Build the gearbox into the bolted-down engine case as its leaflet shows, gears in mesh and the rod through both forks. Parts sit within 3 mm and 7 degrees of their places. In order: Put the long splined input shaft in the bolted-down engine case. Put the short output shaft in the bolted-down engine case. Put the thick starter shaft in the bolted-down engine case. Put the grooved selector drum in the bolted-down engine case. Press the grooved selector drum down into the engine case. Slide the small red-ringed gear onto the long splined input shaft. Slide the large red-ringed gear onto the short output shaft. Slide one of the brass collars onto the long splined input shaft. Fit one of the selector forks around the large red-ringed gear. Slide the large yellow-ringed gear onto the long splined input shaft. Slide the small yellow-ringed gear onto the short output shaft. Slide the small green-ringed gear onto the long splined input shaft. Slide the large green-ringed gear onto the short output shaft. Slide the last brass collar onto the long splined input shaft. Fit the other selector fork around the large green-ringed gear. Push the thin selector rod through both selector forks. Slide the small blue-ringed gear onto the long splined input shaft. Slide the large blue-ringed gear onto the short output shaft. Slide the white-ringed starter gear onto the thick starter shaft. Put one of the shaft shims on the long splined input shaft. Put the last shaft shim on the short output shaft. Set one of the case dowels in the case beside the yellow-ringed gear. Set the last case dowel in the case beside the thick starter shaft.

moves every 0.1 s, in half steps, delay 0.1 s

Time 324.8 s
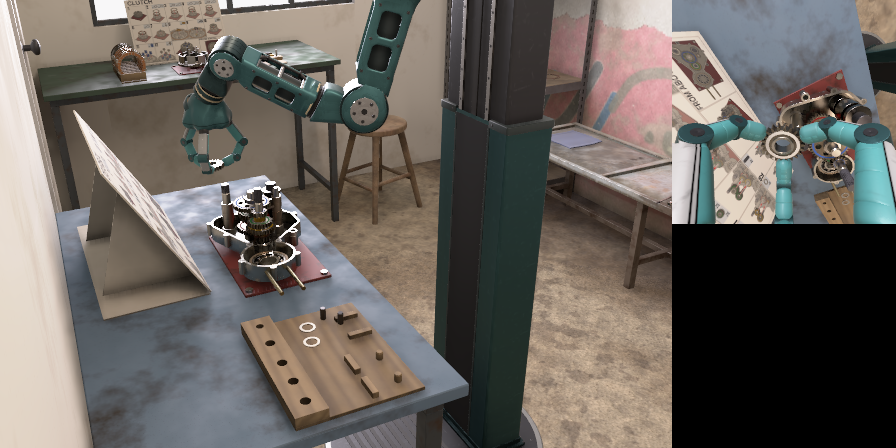C525 R433622577500600501586501449041t500470638i524514636m476514636e510588568

R521516474500482500500i492493495m509493495
R512514486i492493496m509493495
R503510495498496498500i492493496m509493495
R500504500i492493496m509493495
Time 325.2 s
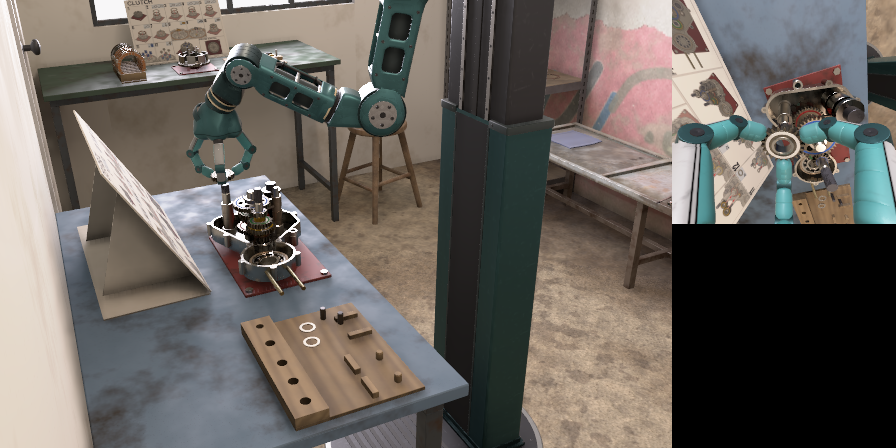C525 R439625571500600501592500461041t500470637i524514636m476514636e517589568

R500502502500500500500i492493496m509492495
Ri492493495m509492495
Ri492493495m509492495
Ri492493495m509492495
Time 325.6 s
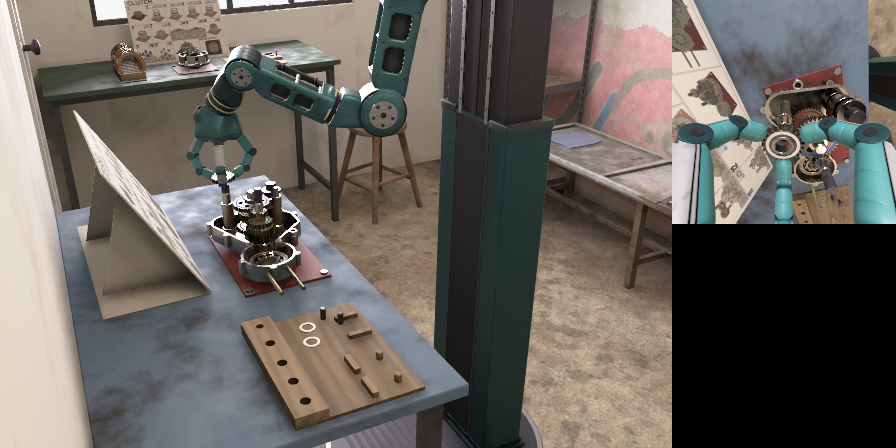C525 R439625571500600500592500462041t500470637i524514636m476514636e517589568

Ri492493495m509492495
Ri492493495m509492495
R502504500496498503500i492493495m508492495
R504508499495496505500i492493496m508492495
R504514499495496505500i492493496m508492495
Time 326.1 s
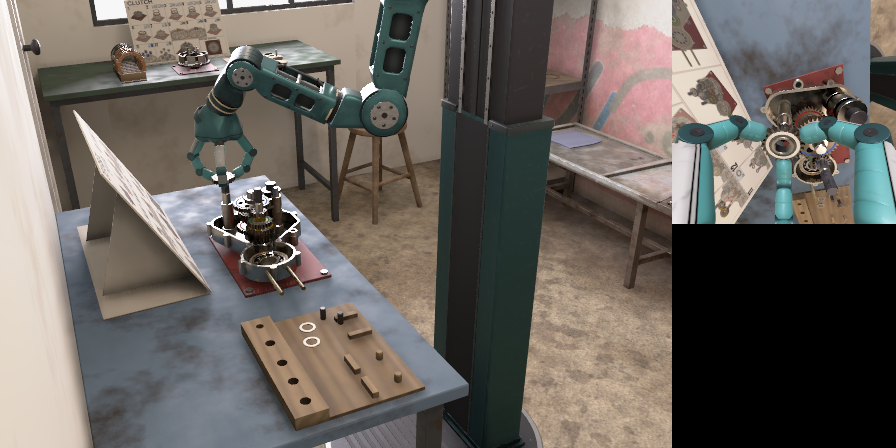C525 R439626571499600499593500463041t500470637i524514636m475514636e518590568

R502518500i493493496m508492495
R500526500t500509495i492492496m508492495
R498534500i492492496m508492495
R500534500i493492495m508492495
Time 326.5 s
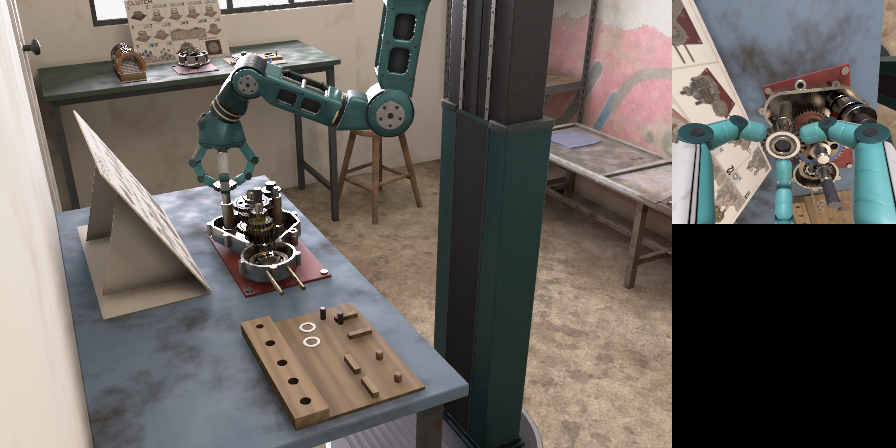C525 R439630571497600497593501464041t500470637i524514636m475514636e520590568

R502530500i493492495m508491495
R502524500i493492495m508491495
R500520500i493492495m508491495
R500512498i493492496m508491495
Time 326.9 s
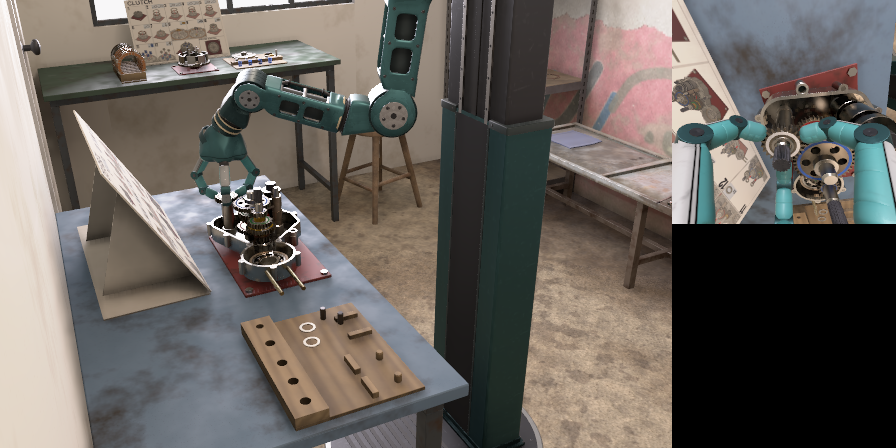C525 R439637571497600497593501464041t500470637i524514636m475514636e522590568

Ri493492496m508491495
Ri493492496m508491496
Ri493492496m508491496
R500500500t500507496i495494497m506493497
R498500500t500502499i498498499m502498499
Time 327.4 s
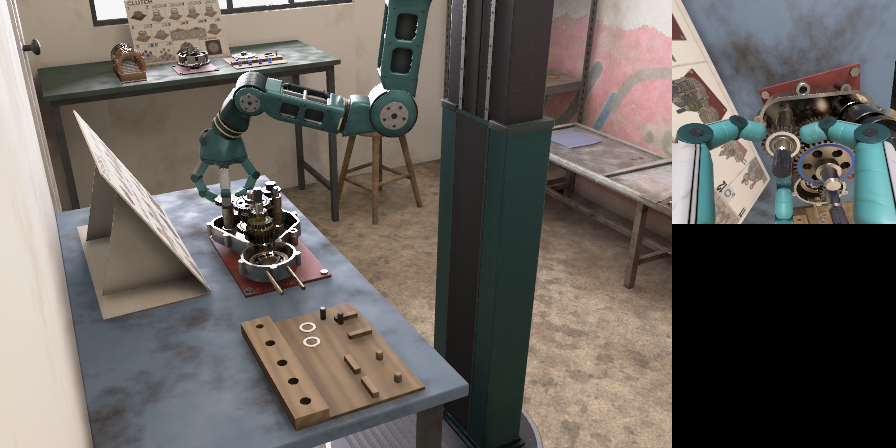C525 R439638570497600497593501464041t500470637i524514636m476514636e522590568

R498498500t500499500i501500500m499500500
R498496500t500499500
R498494500t500498500i501501500m499501500
R498480500t500498501i502501500m498501500
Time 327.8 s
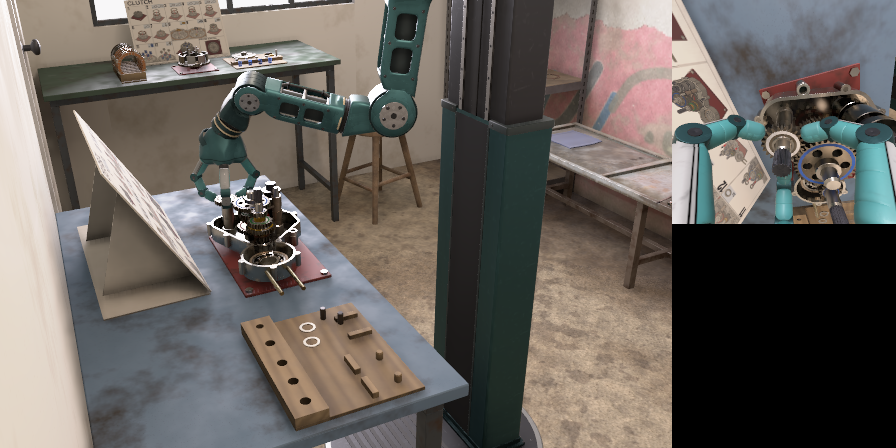C525 R439637571497600497593501464044t500468637i525515636m474515637e522590568

R502462498t500496503i503502502m496502502
R509438482t500498501
R519424462502502498500i502501502
R530432435502504498500t500501499
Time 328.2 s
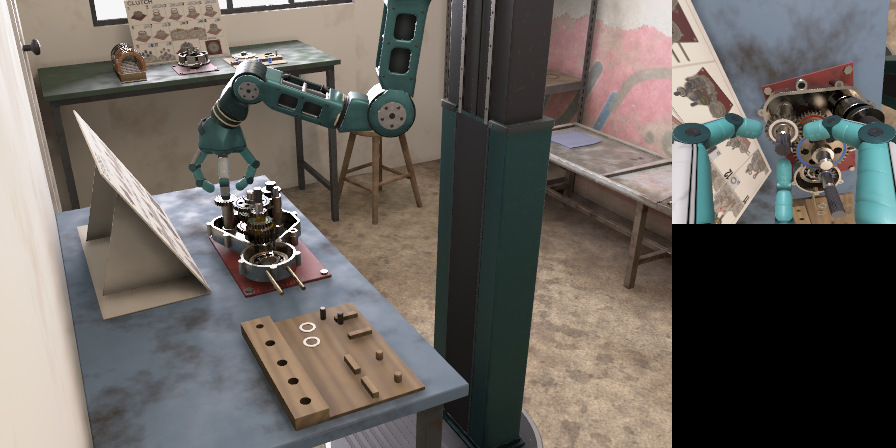C525 R439630569497600497593502464051t500465639i528516638m471517638e521590568

R542452413500506498500
R550474399500508498500t500500501
R552488397502508498500t500500501
R551498395502508498500
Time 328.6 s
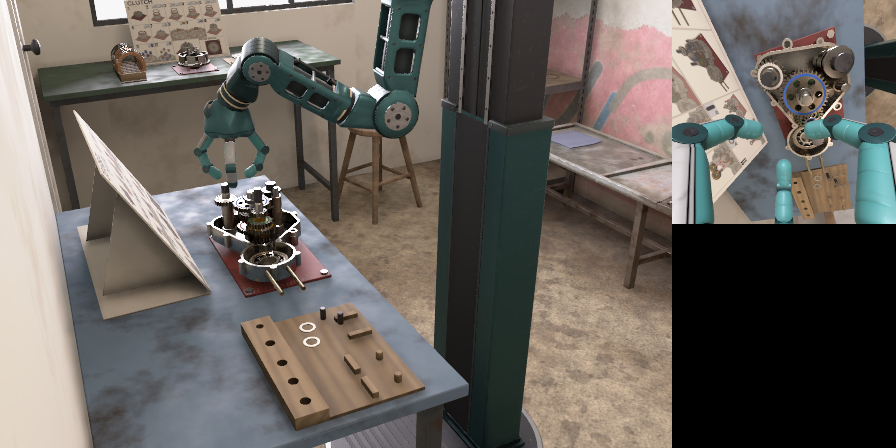C525 R447619553497600498592502460051t500466639i529517639m470517639e521590566

R551504395499508496500
R551510395499508496500
R549514395500508498500
R549516395500508498500
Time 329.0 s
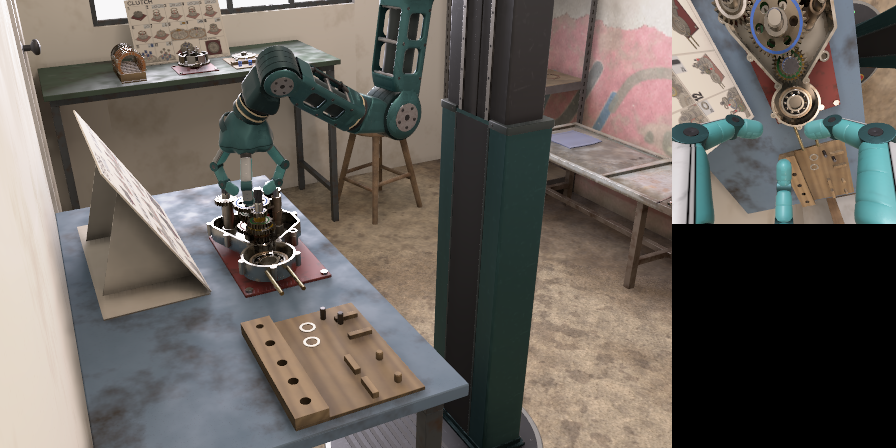C525 R458619532498600499589501455051t500466639i529517639m470517639e521590562

R551518395500506498500
R552522397500506498500
R550526397500506498500
R548532399
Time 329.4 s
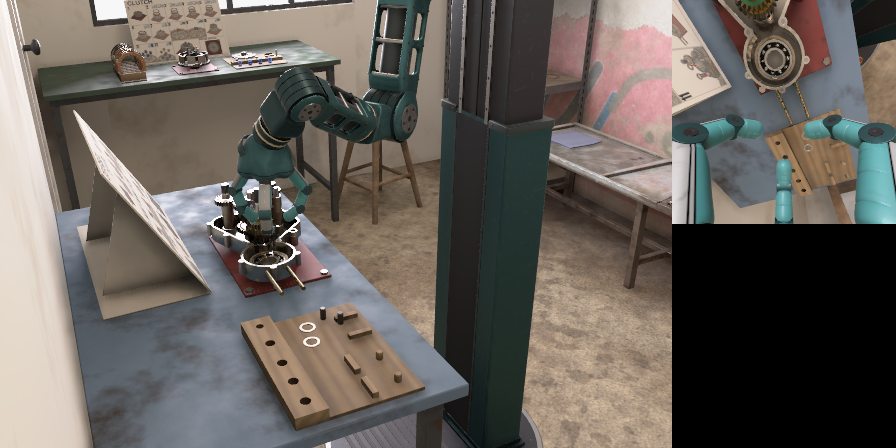C525 R469623510499600500587501450051t500466639i529517639m470517639e519588553

R548538401499504496500
R546550408499508496500
R541560415500510498500
R532570433
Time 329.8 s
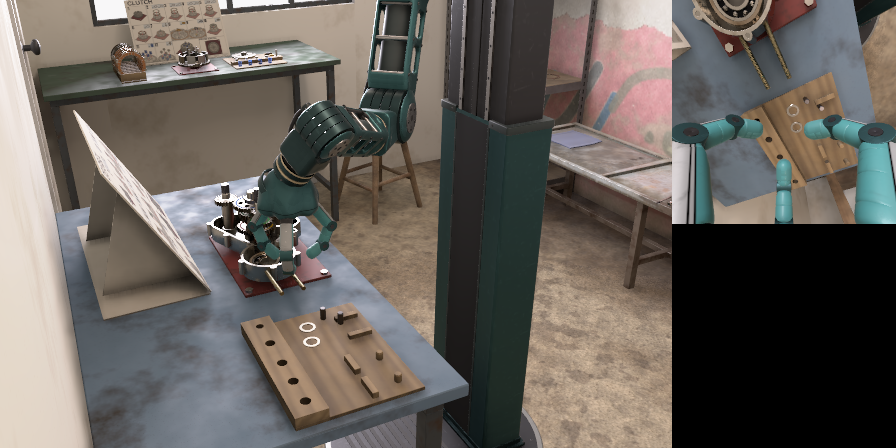C525 R477630492500600501585500448051t500466639i529517639m470517639e518585540

R524572453498504498500
R514562475
R506544489
R502526498
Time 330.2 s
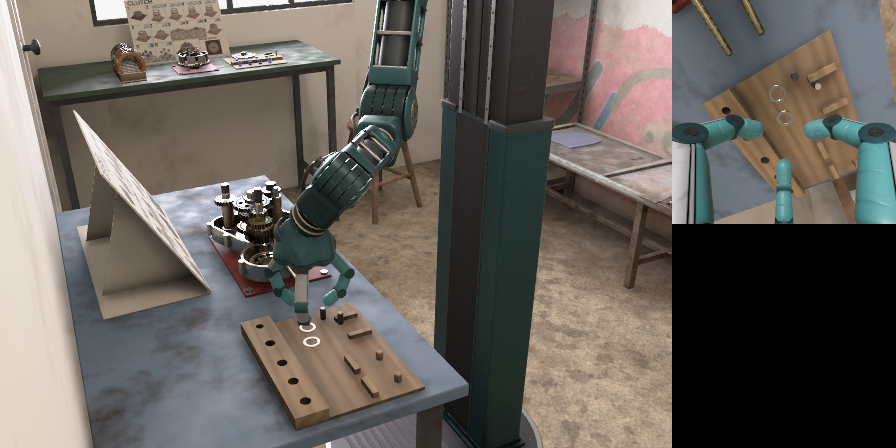C525 R484646479501600501582500443051t500466639i529517639m470517639e518581531

R500514500
hold
hold
hold
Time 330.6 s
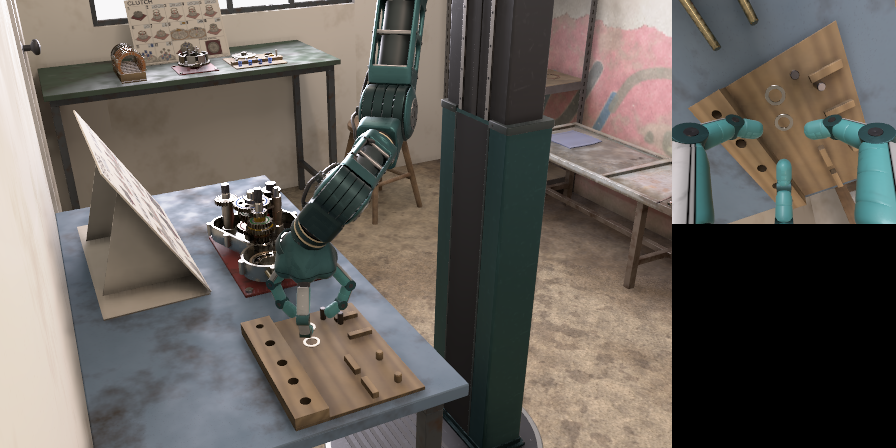C525 R484649479501600500583499444051t500466639i529517639m470517639e518581531

R500514502500500502500t500505497i496498498m505497498
R501530504
R501542504
R500544502i497498499m503498499
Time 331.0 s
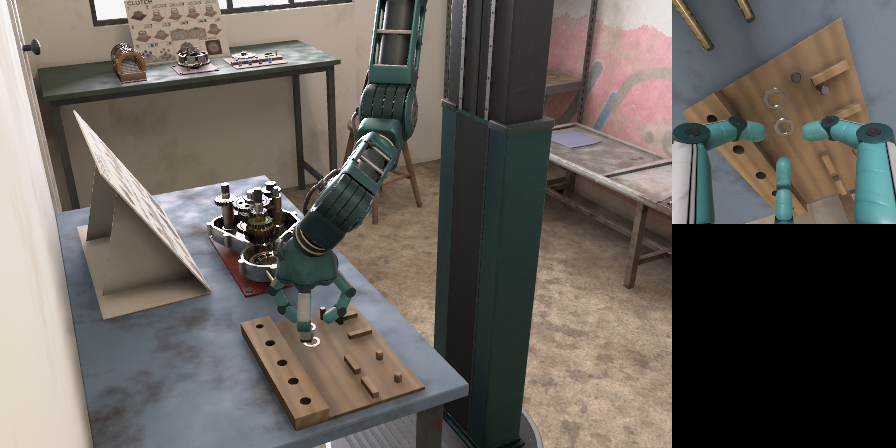C525 R484653479500600500583500444043t500470637i526515637m474515637e518581530

R500538500t500501500
R500526500t500501500i498499500m502499500
R500512500t500503500
Rt500503499i497498498m503498498
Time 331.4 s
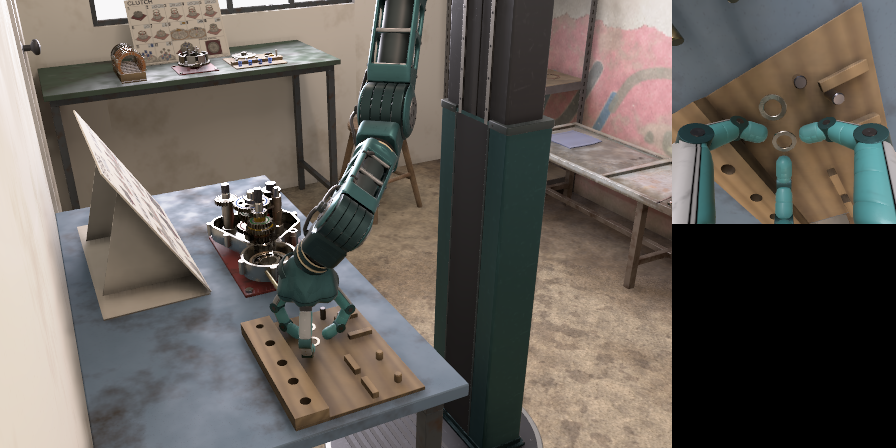C525 R484660479500600500583500444039t500471636i524514636m477513636e517579528

Rt500505498i494496497m506496497
Rt500507497i490494495m509495495
Rt500501501i500500501m500500501
R500500500t500502502i499499503m501499503
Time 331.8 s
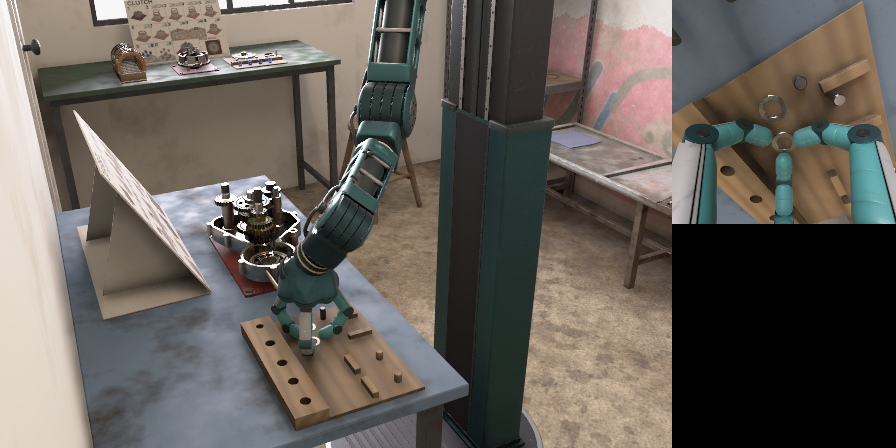C525 R484660479500600500583500444023t500478634i516509633m484510633e517579528

Rt500502502i499499503m501500503
Rt500504501m502499502
Rt500505500i496498500m503498501
Rt500505500i501500500m503498501
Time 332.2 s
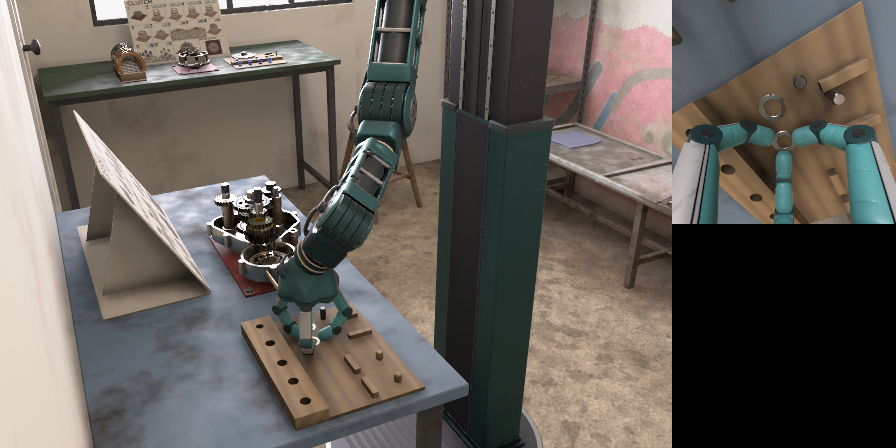C525 R484660479500600500583500444021t500480636i517510637m485509635e517579528

Rt500499500m503498501
Rm503498501
Rm503498501
Rm503498502
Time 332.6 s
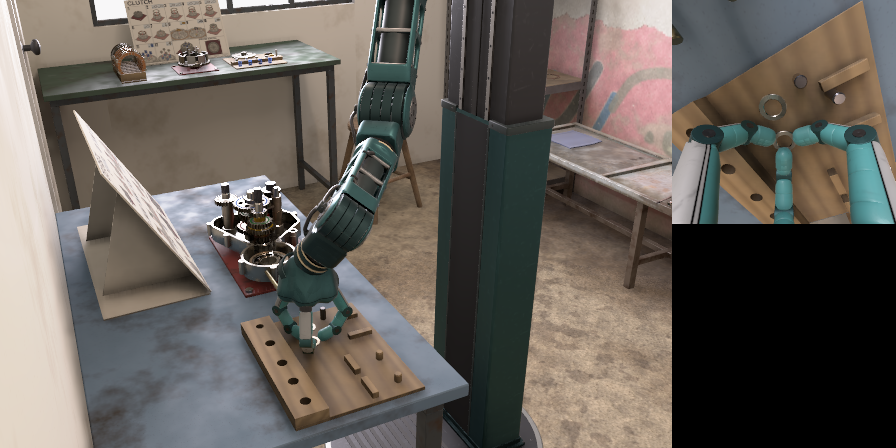C525 R484660479500600500583500444018t500480637i517510637m489506635e517579528

Rm503498502
Rm503498501
Rt500501500m503498501
Rm503498501
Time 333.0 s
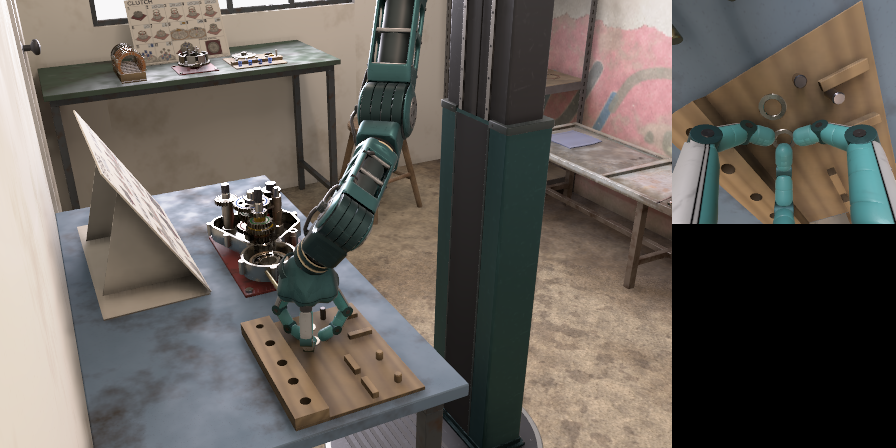C525 R484660479500600500583500444015t500480637i517510637m494504635e517579528

Rt500503499i498499499m500500501
Rt500504498i495497497m501500499
R500500502
R500486500t500503499
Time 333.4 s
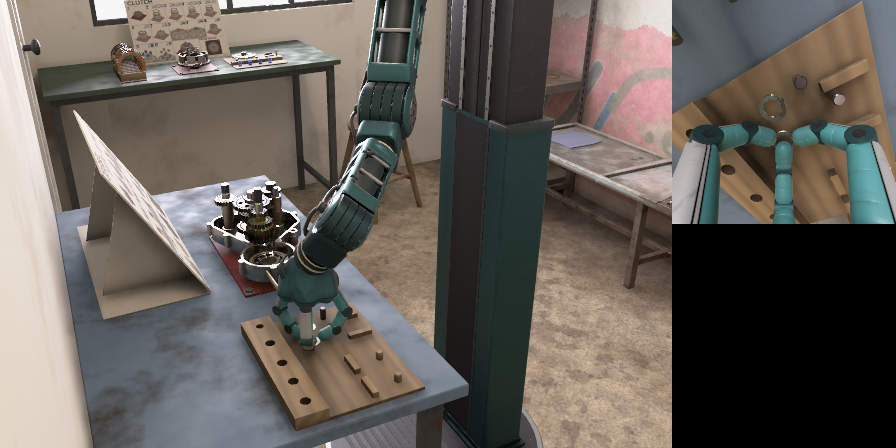C525 R484660479500600500583500444012t500481636i517510636m496503635e517579528

R498466502t500502499i497499499m502499499
R493442518500496500500t500501501i501500502m500500502
R487424537500494500500t500504502i498499503
R479422561500490500500
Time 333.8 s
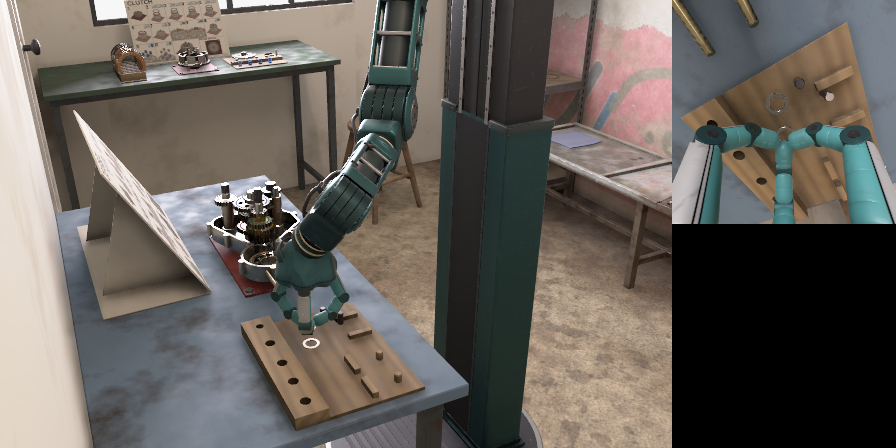C525 R483652481500600500584500445006t500485635i513507635m496502635e518581532

R472430579500486500500t500505501i497498501m500500501
R470444587502484500500t500505500i496497500
R479466559502488502500t500506499i495497500
R490490524t500506499i495497500
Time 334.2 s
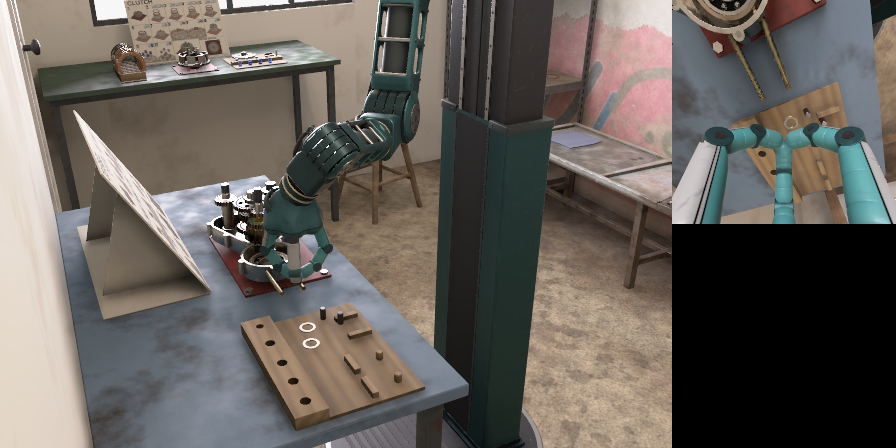C525 R478638497500600500588500453001t500490638i510506637m495503637e520587547

Ri495497499
Rt500503497i496498497m504498497
Rt500504496i496498496m505497496
hold
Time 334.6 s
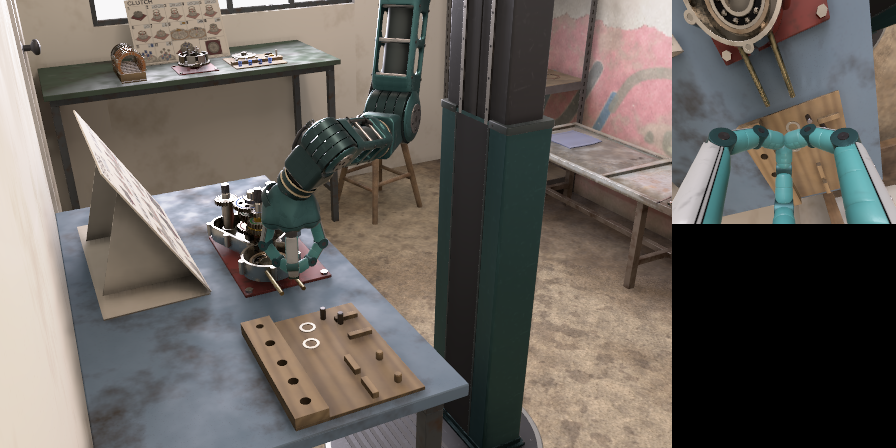C525 R477638498499600500589501454000t500492638i508504638m494503637e521588549

hold
R503494493500502500500t500500498i499499498m501500498
R506488480500504500500t500491500i507504499m492505500
R513494453500510500500t500484500i513508500m484509500
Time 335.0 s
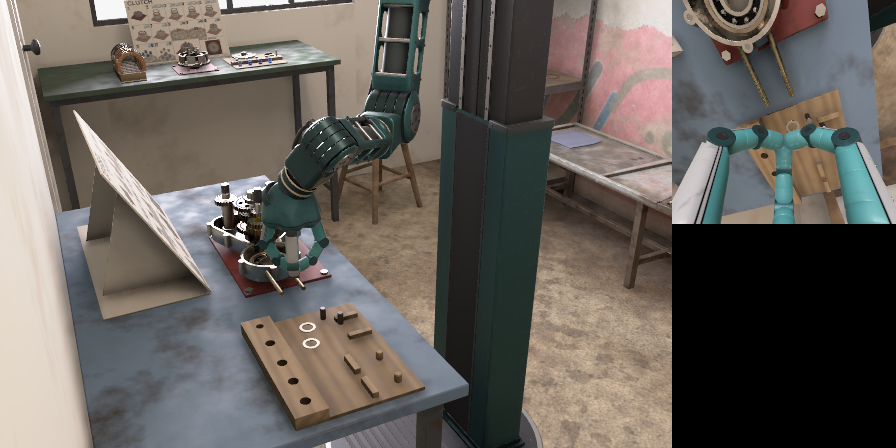C525 R478637497499600500588501453000t500491637i508505637m494503636e521588549

R523510426500516498500t500483501i514508500m483510500
R525530418500518498500m489507500
R523546426500516498500t500496500m495503500
R515550452498510500500t500500499
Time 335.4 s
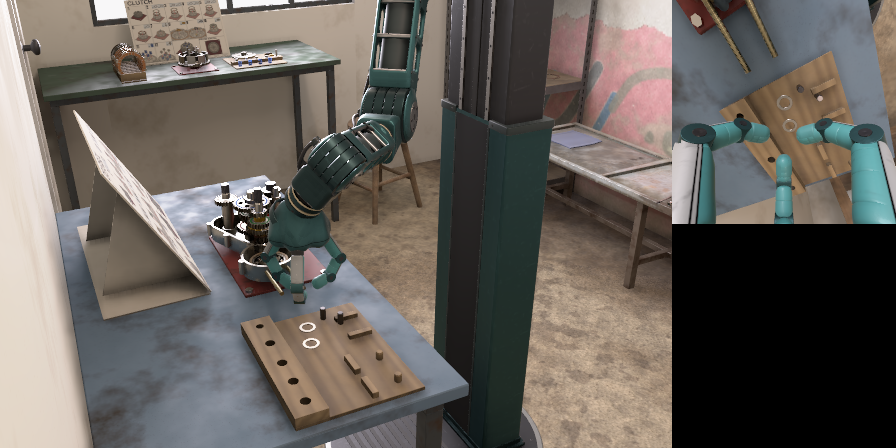C525 R482641483500600500583500444035t500473638i522513636m478513636e519584537

R508542476498506500500
R503530493
R500516498
R500508500
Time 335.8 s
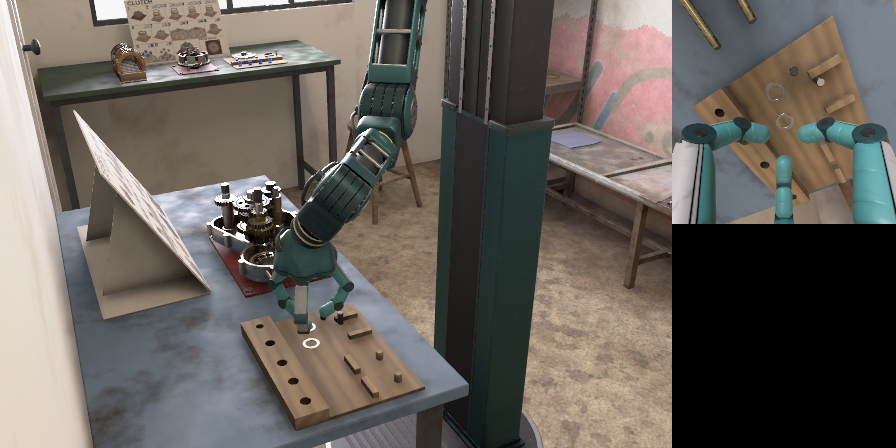C525 R484649478500600500581500441036t500474637i523513637m477513636e518580530

hold
hold
hold
R500514502
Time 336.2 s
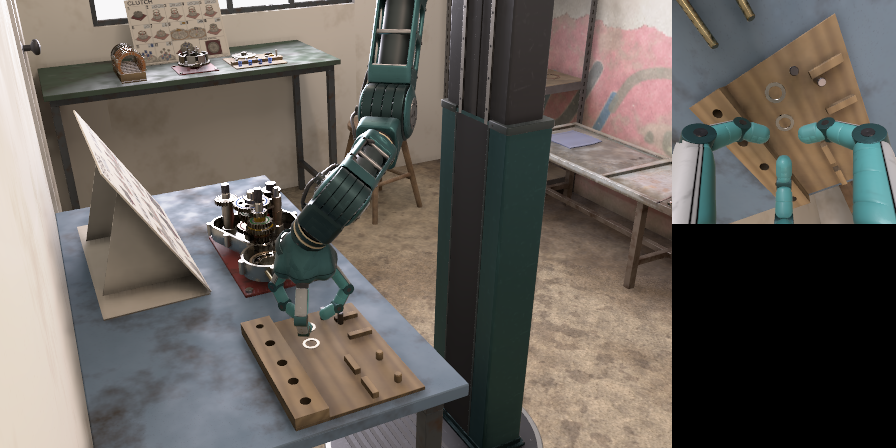C525 R484649478500600500581500441036t500474637i523513637m477513636e518580530

R502530502
R502542502
R500544500
R500538500
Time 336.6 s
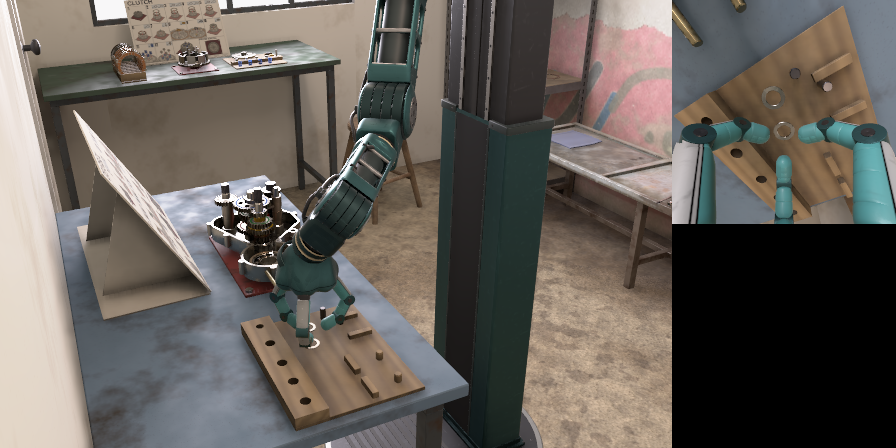C525 R484656478500600500581500441036t500474637i523513637m477513636e517579528

R500526500
R500512500
hold
hold
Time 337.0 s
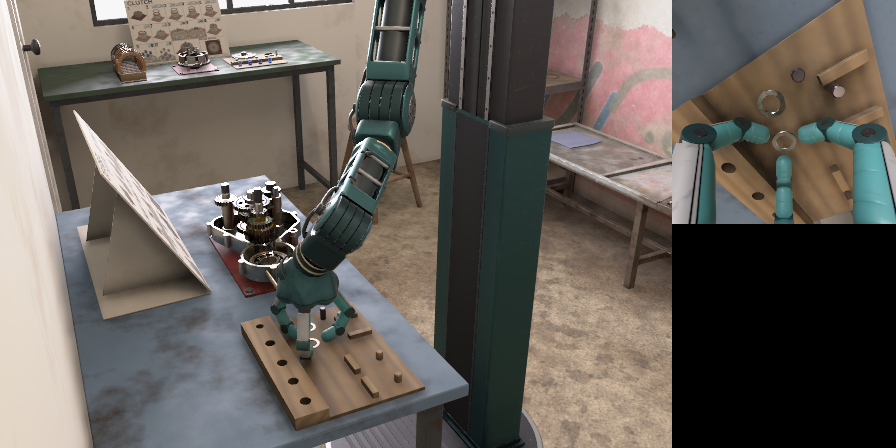C525 R484660478500600500581500441036t500474636i523513636m477513636e517578526

Rt500503500i498499500m502499500
Rt500505500i496498500m504498500
Rt500505500
Rt500504500i496498500m504498500
Rt500503500i496498500m504498500
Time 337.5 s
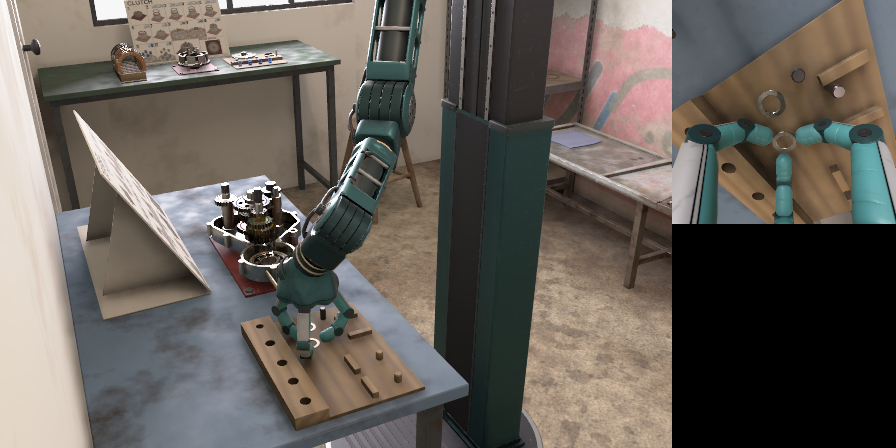C525 R484660478500600500581500441030t500477636i520512636m479512636e517578526

Rt500503500i496498500m504498500
Rt500503500i496498500m504498500
Rt500501500i499499500m501499500
Rt500500499i498499498m502499498
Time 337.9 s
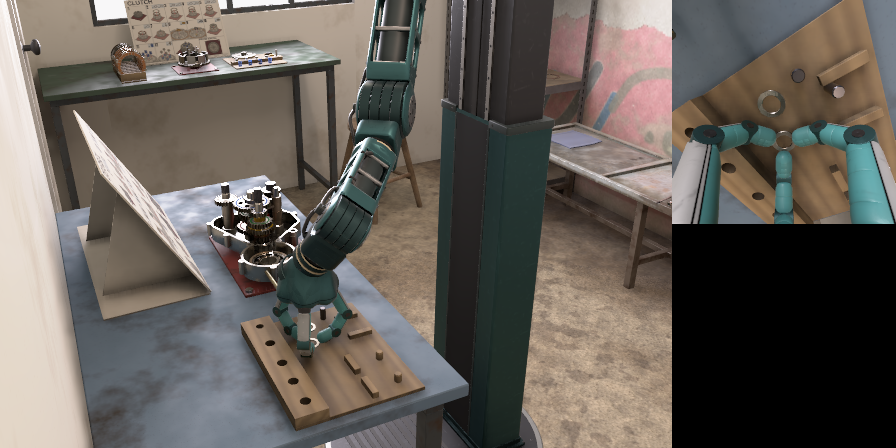C525 R484660478500600500581500441022t500481636i517510636m483510636e517578526

Rt500502498i496497497m504497497
R500500500
R500486500
R498466502
R493440518500496500500
R486422535500492500500
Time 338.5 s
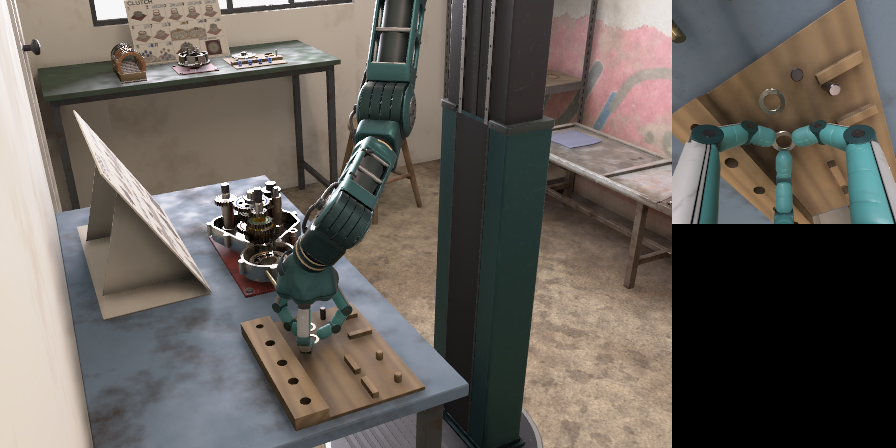C525 R484657478500600500581500441022t500481636i516509636m483510636e517579528

R481420561502488500500
R472428579502486500500
R469442591502482500500
R466450598500480500500
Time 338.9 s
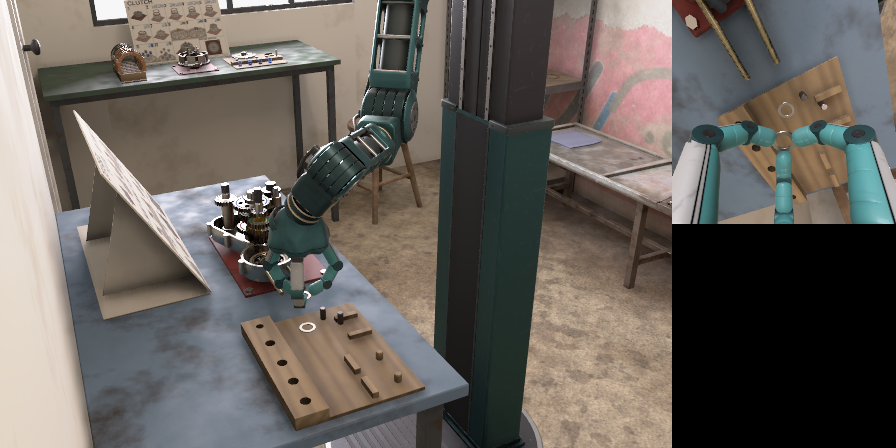C525 R480642489500600500585500447021t500481636i516509636m483510636e519585541

R464458600500480500500
R465464602502480500500
R465466602502480500500
R463468603502480502500
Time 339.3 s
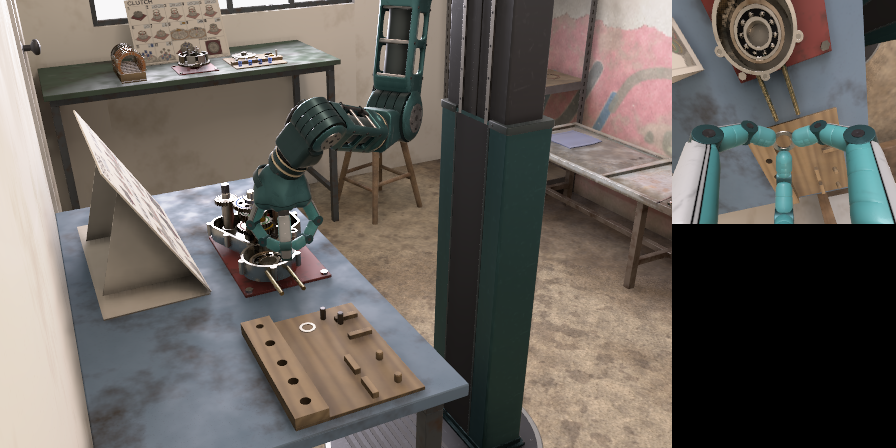C525 R473632509501600500592499460021t500481636i516509636m483510636e523589557

R463468603500480502500
R465468602500480502500
R466468600502480500500
R466470598502480500500
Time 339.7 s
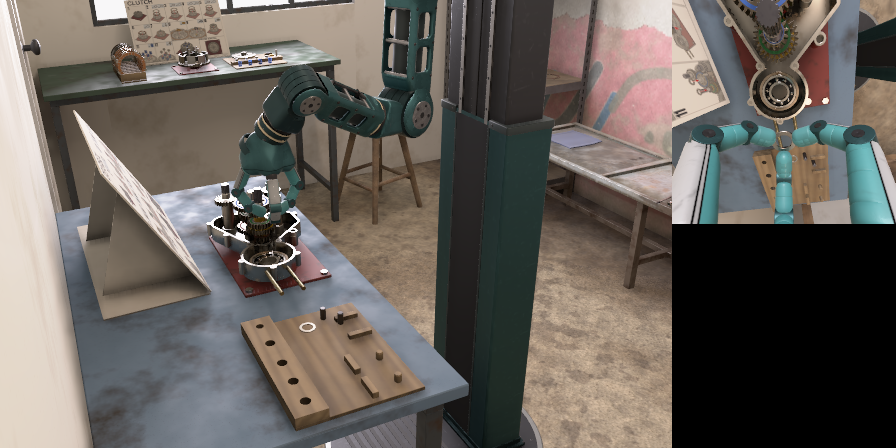C525 R465625530500600499596499473021t500481636i516509636m483510636e528590567

R469474591502482502500
R472480579502484502500
R480492557502488502500
R487504537
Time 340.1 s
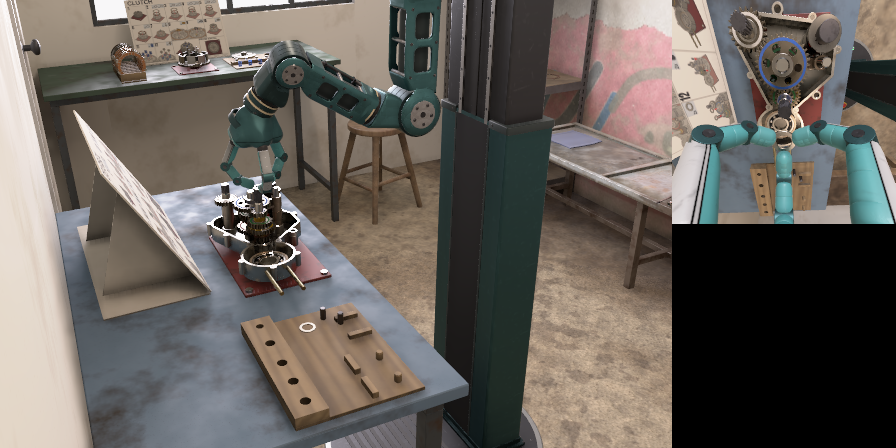C525 R459620549501600500599499486021t500481636i516509636m483510636e531590569

R494510520500498500500
R498508509500498500500
R500504500
hold
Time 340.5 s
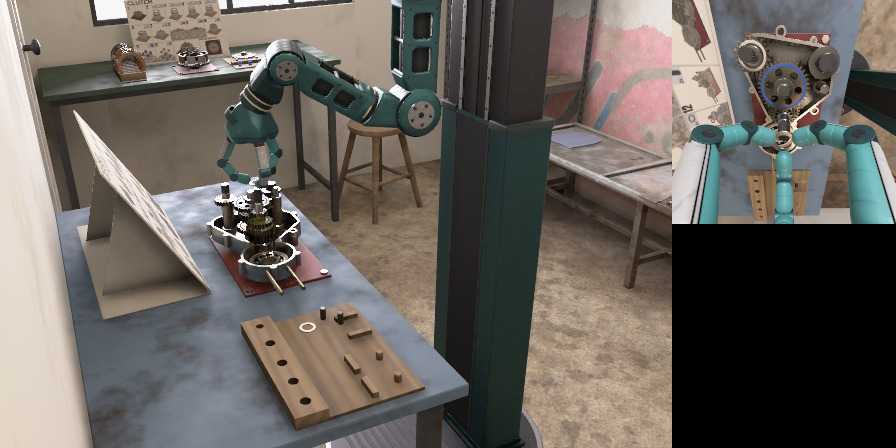C525 R457621554500600500599500489021t500481636i516509636m483510636e532590569

hold
hold
R500506500
R500512500
R502518500
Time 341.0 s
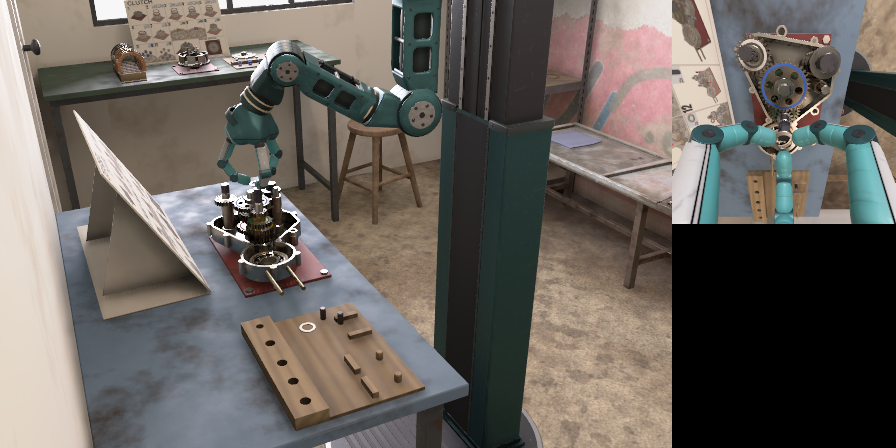C525 R457622554500600500599500490021t500481636i516509636m483510636e532590569

R500520500
R500528500
R500538500
R500540500
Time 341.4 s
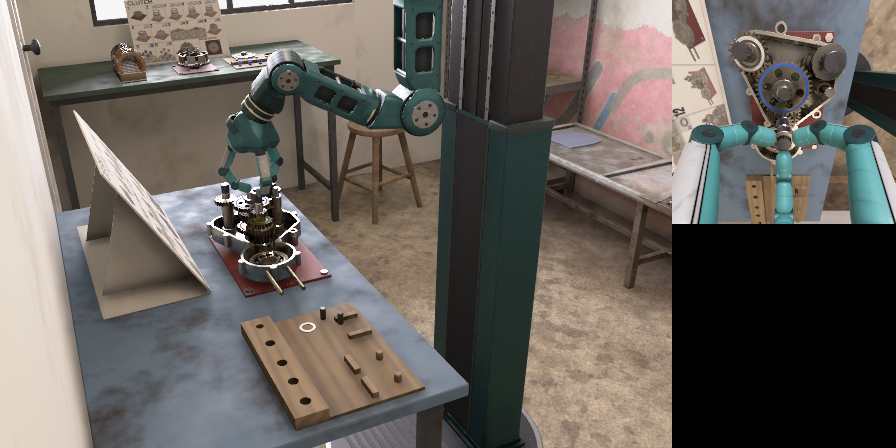C525 R457625554500600500599500490021t500481636i516509636m483510636e534590570

R500536500
R500528500
R500522500
R500512500
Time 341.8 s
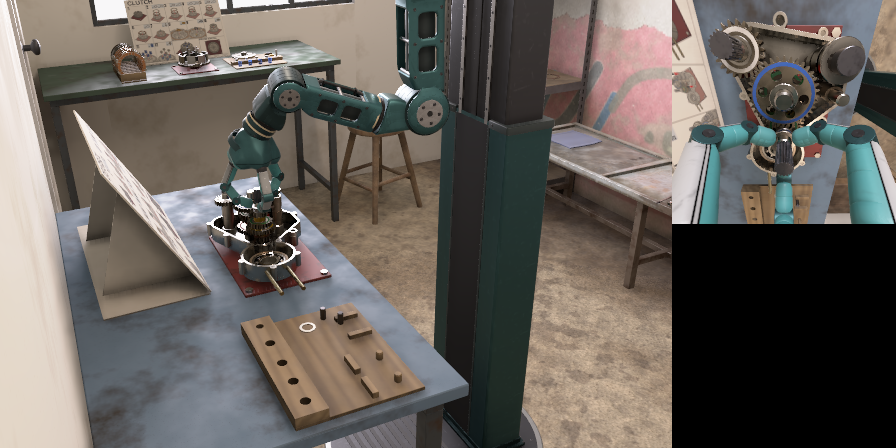C525 R457634554501600500599499490021t500481636i516509636m483510636e536590570

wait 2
Rt500501500i498499499m502499499
Rt500501500i499500500m501500500
Rt500499500i501501500m499500500
Rt500498500i502501500m498501500
Rt500497500i503502500m497502500
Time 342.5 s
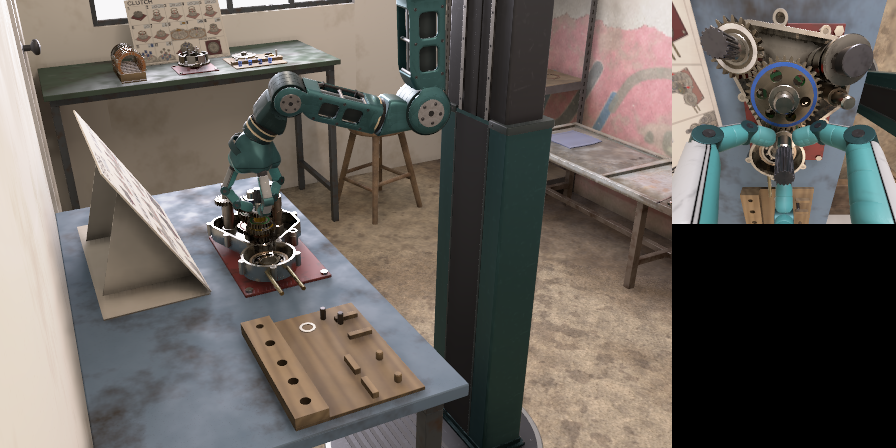C525 R457635554500600500599500490022t500481636i517510636m483510636e537590571

Rt500495500i504503500m496503500
Rt500495500i505503500m495503500
Rt500496500
Ri502501500m498501500
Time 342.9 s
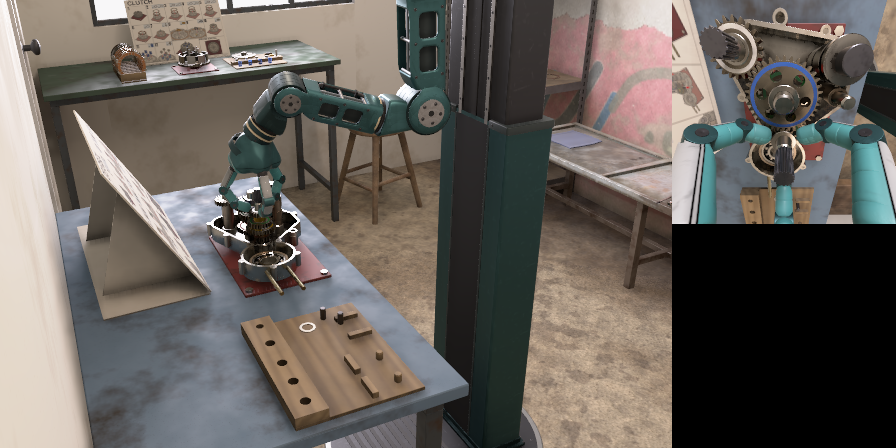C525 R457635554500600500599500490032t500476636i521512636m479512636e537590571

hold
R500490500
R500476500
R502454491
R508430478
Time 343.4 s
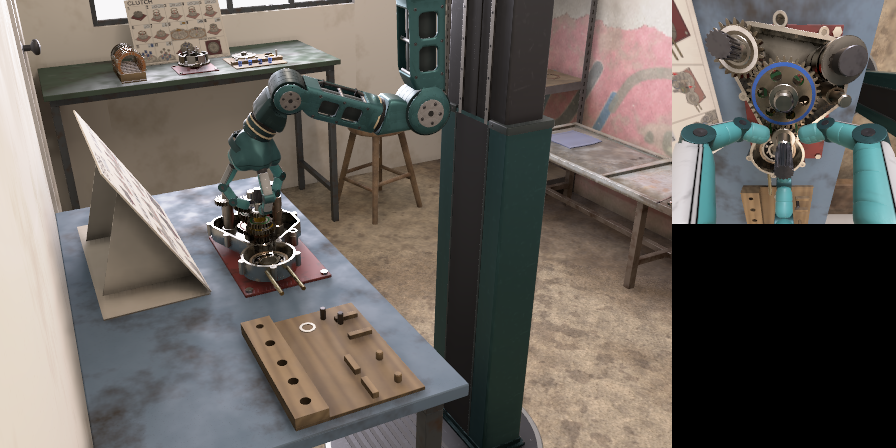C525 R457633554500600500599500490036t500474636i523513636m477513636e536590570

R518426454
R527442428
R533470408500502500500
R538494399
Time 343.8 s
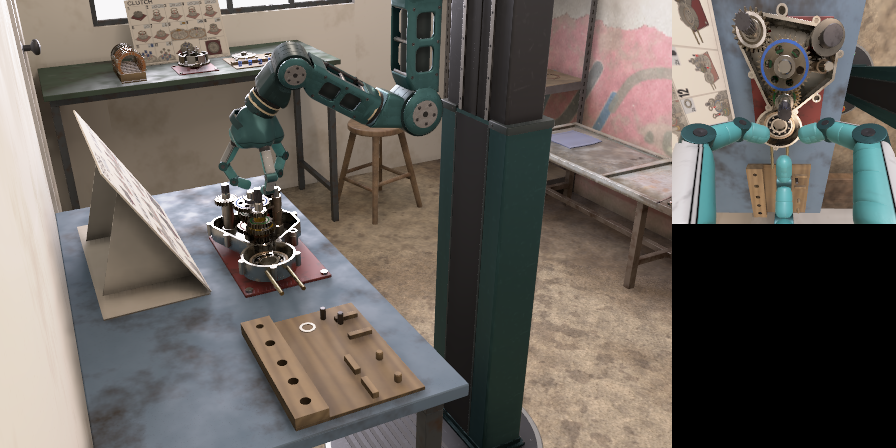C525 R461620546500600500599500490036t500474636i523513636m477513636e532590570

R539510397500502498500
R539516397
R539518397
R539520397
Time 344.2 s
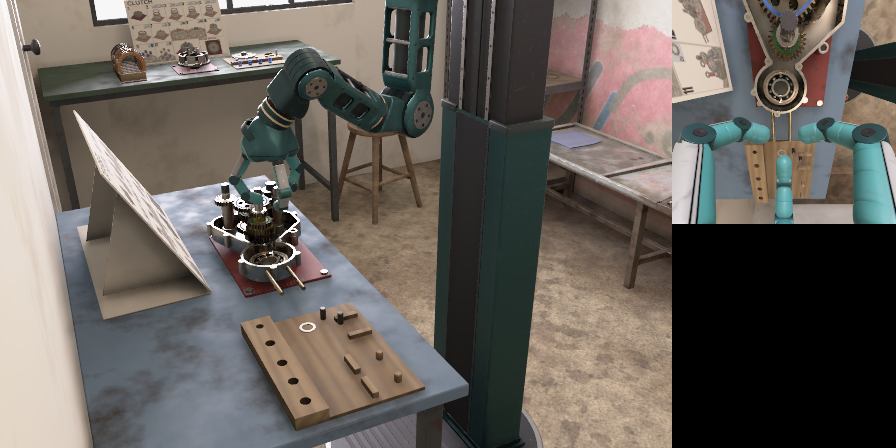C525 R469620524500600501599501488036t500474636i523513636m477513636e527590566

R537524397498502498500
R536532401
R534548410
R530568423500500500500
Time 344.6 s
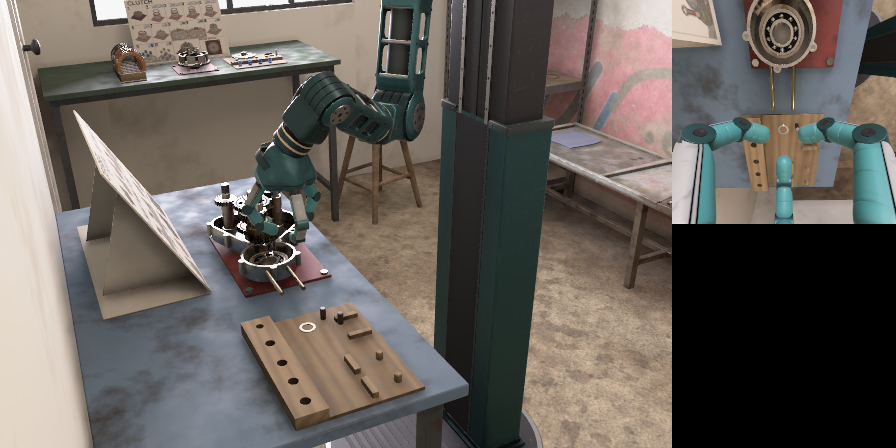C525 R477625503500600500599500487036t500474636i523513636m477513636e523589556

R523580441
R515580462
R506570480
R502552491
